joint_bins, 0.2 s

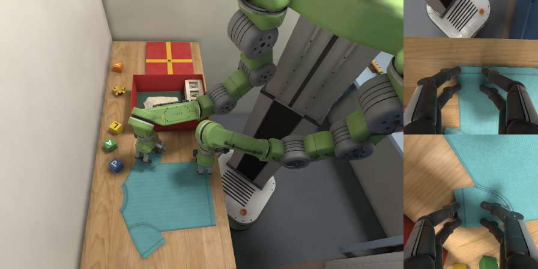R joints 26 -26 62 67 134 127 97, 404 -356 19, 0 0 -100, 98 20 0, 36, tips 18 -26 147, 18 26 147, -18 26 147, -18 -26 147. L joints -58 -6 40 71 130 134 52, 299 -152 19, 0 0 -100, 72 70 0, 36, tips 18 26 147, 18 -26 146, -18 -26 146, -18 26 146. Torso joints 723. Base. Camera 673 25 894, -47 -26 -84, -61 79 10

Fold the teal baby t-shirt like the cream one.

128 129 126 128 129 126 129 73 128 128 128 128 128 128 128 128 128 128 128 128 128 129 126 128 130 125 130 74 128 128 128 128 128 128 128 128 128 128 128 128 128 128 128 128
